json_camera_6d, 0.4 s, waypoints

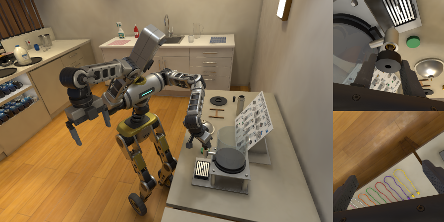R -258 76 697, 8 83 55, 63 -47 62, 110. L 200 166 1006, 42 57 70, -61 -40 69, 40. Base. Camera 941, -8 -83 -55
{"right": {"position": [-0.258, 0.076, 0.697], "rotation": [-0.772, -0.298, 0.562, 0.631, -0.468, 0.619], "gripper": 0.110}, "left": {"position": [0.200, 0.166, 1.006], "rotation": [-0.676, 0.715, -0.181, -0.607, -0.400, 0.687], "gripper": 0.040}, "base": [0.000, 0.000, 0.000]}

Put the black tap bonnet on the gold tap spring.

{"right": {"position": [-0.258, 0.075, 0.697], "rotation": [-0.766, -0.303, 0.567, 0.638, -0.465, 0.613], "gripper": 0.110}, "left": {"position": [0.202, 0.188, 1.020], "rotation": [-0.672, 0.717, -0.187, -0.613, -0.396, 0.684], "gripper": 0.030}, "base": [0.000, 0.000, 0.000]}
